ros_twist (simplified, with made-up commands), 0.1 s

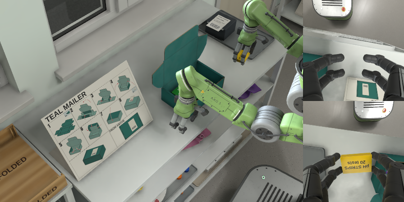R 441 -235 139, 0 0 -100, 0 100 0, 67, tips 18 -37 146, 18 46 147, -18 48 147, -18 -32 146. L 453 254 139, -1 0 -100, 0 100 0, 37, tips 18 27 131, 18 -26 131, -18 -26 131, -18 27 131. Base. Camera 17 1089 1370, 38 -53 -76, -82 -58 0

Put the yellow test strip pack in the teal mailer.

right_twist: {linear: {x: 0.000, y: 0.000, z: 0.000}, angular: {x: 0.00, y: 0.00, z: 0.00}}
right_gripper: {position: 0.052}
right_thumb: {thumb_x: 0.000, thumb_y: 0.000, thumb_z: 0.000}
right_index: {index_x: 0.000, index_y: 0.000, index_z: 0.000}
right_middle: {middle_x: 0.000, middle_y: 0.000, middle_z: 0.000}
right_ring: {ring_x: 0.000, ring_y: 0.000, ring_z: 0.000}
left_twist: {linear: {x: 0.000, y: 0.000, z: 0.000}, angular: {x: 0.00, y: 0.00, z: 0.00}}
left_gripper: {position: 0.037}
left_thumb: {thumb_x: 0.000, thumb_y: 0.000, thumb_z: 0.000}
left_index: {index_x: 0.000, index_y: 0.000, index_z: 0.000}
left_middle: {middle_x: 0.000, middle_y: 0.000, middle_z: 0.000}
left_ring: {ring_x: 0.000, ring_y: 0.000, ring_z: 0.000}
cmd_vel: {linear: {x: 0.077, y: 0.199}, angular: {z: -0.42}}
